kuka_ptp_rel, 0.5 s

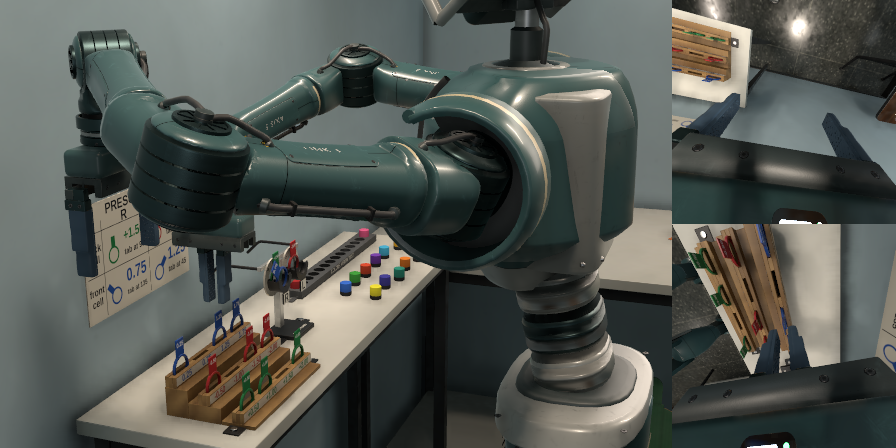R joints 99 13 -108 86 -80 74 -20, 470 -12 132, 0 0 -100, 100 0 0, 13. L joints 114 63 -96 109 -75 101 -133, 411 296 294, 0 0 -100, 0 100 0, 110. Torso joints 452. Base. Camera -221 1181 614, 37 -89 -27, -92 -38 -2

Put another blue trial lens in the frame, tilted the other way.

R: PTP_REL {A1 -2.42, A2 -0.04, A3 -1.21, A4 -0.63, A5 -1.82, A6 -2.20, A7 -0.23}
